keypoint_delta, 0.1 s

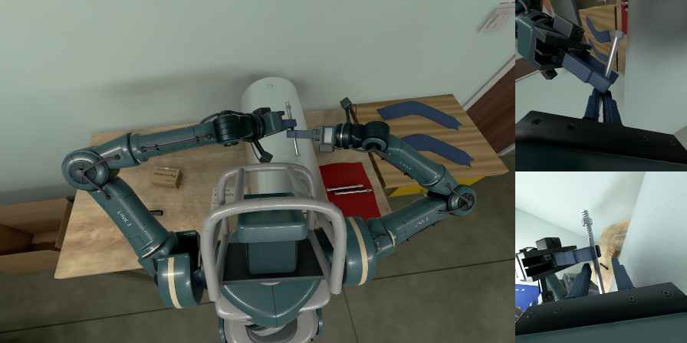R 97 543 424, -89 33 31, 46 70 55, 37. L 85 521 442, 75 46 47, -63 72 29, 8. Base. Camera 1728, -1 87 49, 100 1 0

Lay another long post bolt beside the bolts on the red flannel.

R501500500516526521483474480 L500500500505494498495506502 B500500500
